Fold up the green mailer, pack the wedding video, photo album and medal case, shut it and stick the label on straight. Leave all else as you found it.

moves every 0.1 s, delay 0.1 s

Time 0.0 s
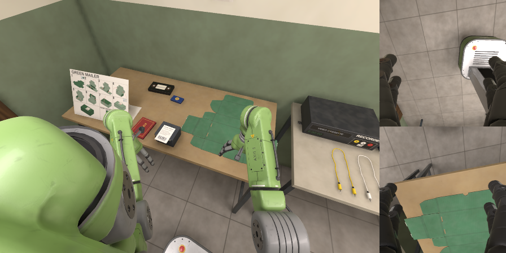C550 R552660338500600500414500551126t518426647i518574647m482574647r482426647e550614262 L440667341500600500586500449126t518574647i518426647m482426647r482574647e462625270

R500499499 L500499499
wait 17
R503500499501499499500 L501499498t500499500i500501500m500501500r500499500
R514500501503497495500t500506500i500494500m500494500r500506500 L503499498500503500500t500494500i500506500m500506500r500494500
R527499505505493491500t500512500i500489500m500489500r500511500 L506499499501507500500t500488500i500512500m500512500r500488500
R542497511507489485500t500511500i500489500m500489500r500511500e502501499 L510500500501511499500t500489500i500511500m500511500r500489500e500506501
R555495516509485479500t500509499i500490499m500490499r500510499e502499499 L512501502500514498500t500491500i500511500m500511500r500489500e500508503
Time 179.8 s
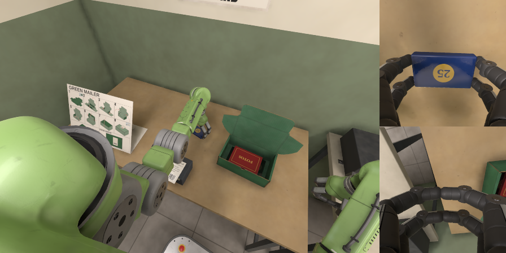C550 R618652296513598515418502558000t519492628i518505628m482506628r482494627e564622233 L513685394500600500425500566084t518551647i518451647m482451647r482551646e485615323

Rt500499500i500501500m500500499r500500499 L533478470500524500500
Rt500508495i500488492m500488492r500512492 L534478469499525500500
Rt500515489i500479483m500478483r500522483 L534477468499526500500
Rt500514489i500480484m500479483r500521484 L534477468499526500500
Rt500509494i500486490m500484489r500515490 L534478469499525500500
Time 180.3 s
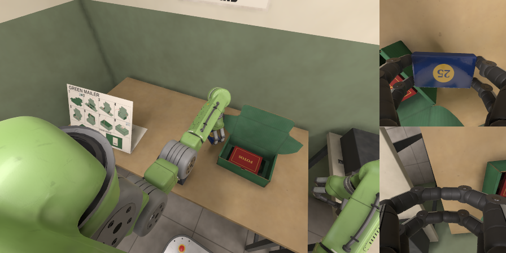C550 R618652296513598515418502558000t519493627i518504627m482505627r482494626e563622233 L531673378500600501463500593084t518551647i518451647m482451647r482551646e490616313

Rt499505498i500491495m500490494r500510495 L534477469499525500500
Rt499501500i500497498m500496498r500504498 L534479468499525500500
Rt500496502i500503502m500502501r500498502 L536483469500526500500
Rt500496502i500504502m500503502r500497502 L537491470500527500500
Rm500502501 L538502471499526500500
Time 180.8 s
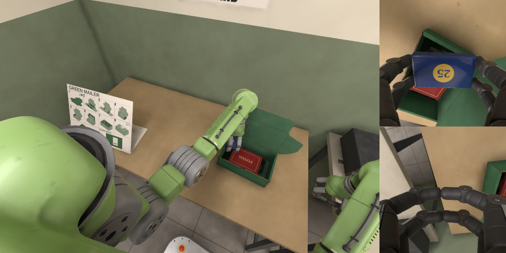C550 R618652296513598515418502558000t519491628i518506628m482507628r482493628e563622233 L551663361500600501511499599084t518551647i518451647m482451647r482551646e498613305

Rt500505497i500494496m500493496r500506496 L536512475499524500500
Rt500513491i500483487m500483487r500517487 L530517480500520499500
Rt500517488i500477482m500477481r500523481 L523517485500515499500
Rt500511493i500483488m500482486r500519486 L515513490500510499500
Rt500507496i500488492m500488492r500512492 L509507494500507499500
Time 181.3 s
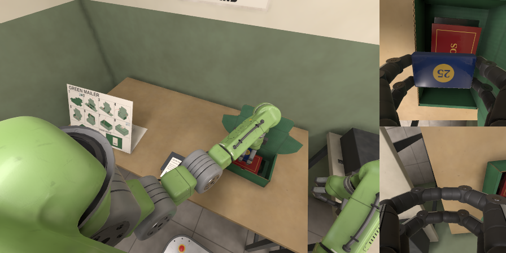C550 R618652296513598515418502558000t519494627i518505627m482505627r482494626e563622233 L567671350499600500547500588084t518551647i518451647m482451647r482551646e507614302

Rt500503498i500493496m500493496r500507496 L503502497
Rt500498501i500499500m500499500r500501500
Rt500496502i500504502m500503502r500497502
Rr500497502
Rt500499500i500501500m500500499r500499500
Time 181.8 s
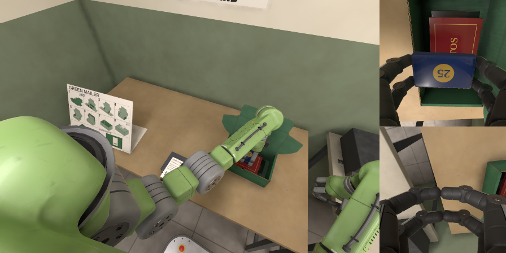C550 R618652296513598515418502558000t519491629i518506628m482507628r482492628e563622233 L569672349500600500551500586084t518551647i518451647m482451647r482551646e509615302

Rt500508495i500488492m500488492r500512492 L499500500
Rt500515489i500479483m500478483r500522483 L502503504
Rt500514490i500480485m500479484r500521484 L505506509
Rt500509495i500486490m500485490r500516489 L506511511
Rt500505498i500491495m500490495r500510494 L505518511
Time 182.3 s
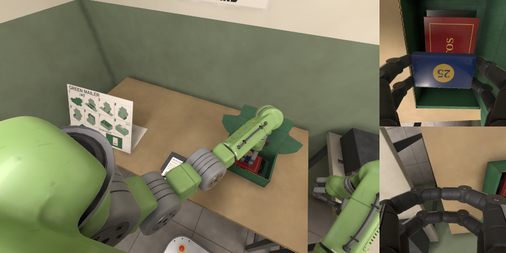C550 R618652296513598515418502558000t519493627i518504627m482505626r482494627e563622233 L571674352500600500551500586084t518551647i518451647m482451647r482551646e510614303

Rt500501500i500497498m500496498r500505498 L503523507
Rt500496502i500503502m500502502r500498502 L500525503
Ri500504502m500503502r500497502 L499521500
L498516499
Rt500505497i500494496m500494495r500507495 L499512499
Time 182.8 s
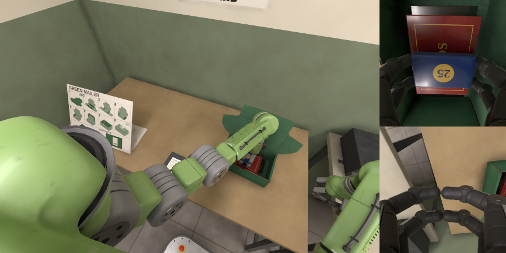C550 R618652296513598515418502558001t519490629i518507629m482507629r482492629e563622233 L572687354500600499551501586084t518551647i518451647m482451647r482551646e513614306

Rt500513492i500483488m500483487r500518487 L498510499
Rt500517489i500477482m500478482r500523481 L499506499
Rt500511493i500483488m500483488r500518487
Rt499507496i500488492m500488492r500512492
Rt499503498i500493496m500493496r500507496
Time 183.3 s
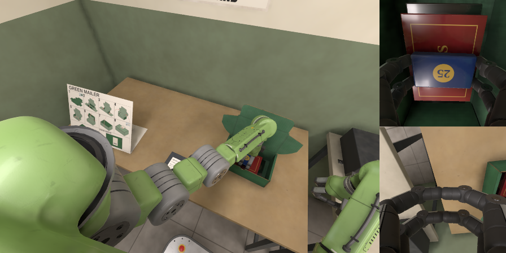C550 R618652296513598515418502558000t519494627i518505627m482506626r482494627e563622233 L573690355500600500551500586084t518551647i518451647m482451647r482551646e513615307

Rt500498501i500499500m500499501r500501500 Lt500485499i500523498m500523498r500474498
Rt500496502i500504502m500503502r500497502 Lt500494500i500510500m500510500r500489500
Rr500497502 Lt500501500i500499500m500499500r500501500
Rt500499500i500501500m500500499r500500499 Lt500501500m500499500r500501500
Rt500508495i500488492m500488492r500512492 Lt500502500i500499500m500499500r500501500
Rt500515489i500478483m500478484r500522483 Lt500502500i500498500m500498500r500502500
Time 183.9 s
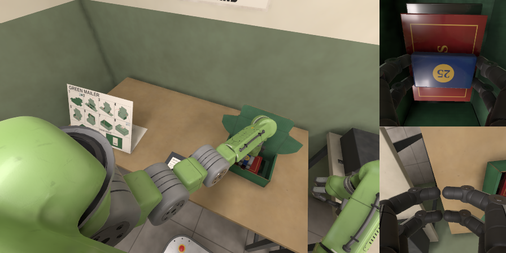C550 R618652296513598515418502558001t518490629i518508629m482508628r482492629e563622233 L573690355500600500551500586088t518553646i518449646m482449646r482553646e513615307

Rt500514490i500480484m500479484r500521484 Lt500503500i500497500m500497500r500503500
Rt500509494i500486490m500485490r500515489 Li500497500m500497500
Rt500505497i500491494m500490494r500510493 Li500497500r500501500
Rt500501500i500497498m500496498r500504498 Lr500499500
Rt500496502i500503502m500502502r500498501 Lt500499500
Rt500496502i500504502m500503502r500497502
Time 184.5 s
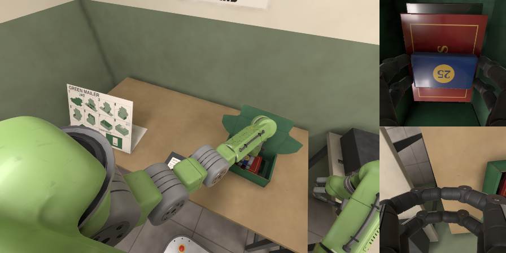C550 R618652296513598515418502558000t518493628i518505627m482505627r482494627e563622233 L572691354500600500551500586094t518556646i518446647m482446646r482555646e513615306

Rm500503502 Lt500499500
Rt500505497i500494496m500494496r500507496 Lt500499500
Rt500513492i500483488m500483487r500518487
Rt500517489i500477482m500478481r500523481 L499493499
Rt500511493i500483488m500482486r500518486 L499485499
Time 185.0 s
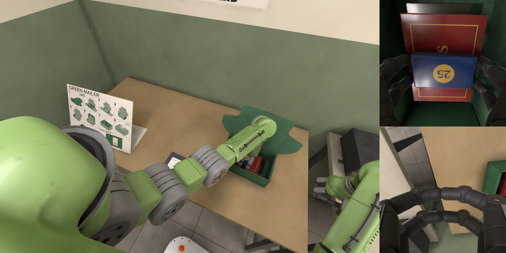C550 R618652296513598515418502558000t518494627i518505627m482505627r482494627e563622233 L572690354500600500551500586093t518555646i518446647m482446646r482555646e513615306

Rt500507496i500488492m500488492r500512492 L498476499
Rt500502498i500493496m500493496r500507496 L498469500
Rt500498501i500499500m500499500r500501500 L499468500
Rt500496502i500504502m500503502r500497502 L499472499e502493502
Rt500497502m500503502r500497502 L498483499e502496502
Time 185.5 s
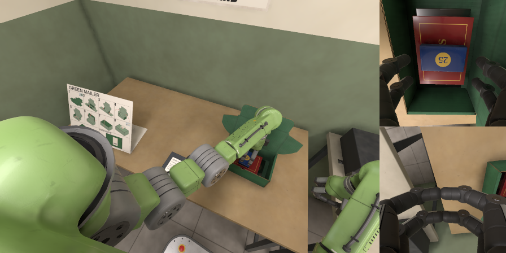C550 R618652296513598515418502558000t518492628i518505627m482506627r482494628e563622233 L573676355500600500551500586093t518555646i518446647m482446646r482555646e512613306

Rt500499500i500501500m500500499r500500499 L499493500e502497502
Rt500508495i500488492m500488492r500512492 Le502498502
Rt500516489i500479483m500478483r500522483
Ri500480484r500521484
Rt500509495i500486490m500485490r500515490
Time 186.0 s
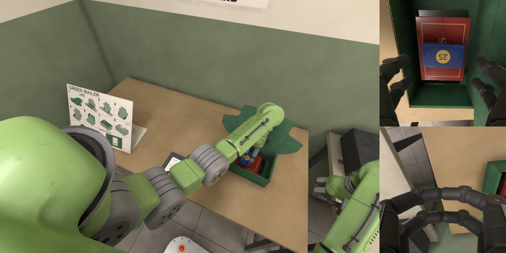C550 R618652296513598515418502558000t518494627i518505627m482505626r482494627e563622233 L572673355500600500551500586093t518555646i518446647m482446646r482555646e512612306

Rt500504497i500491494m500490494r500510494
Rt501500500i500497498m500496498r500504498 L498499499
Rt500496502i500503502m500502502r500498502
Rt500496502i500504502m500503502r500497502
hold
Rt500505498i500494497m500494496r500506496
R499499501500498500500t500507497i500491495m500491495r500509494 L497498499t500495500i500505500m500505500r500495500
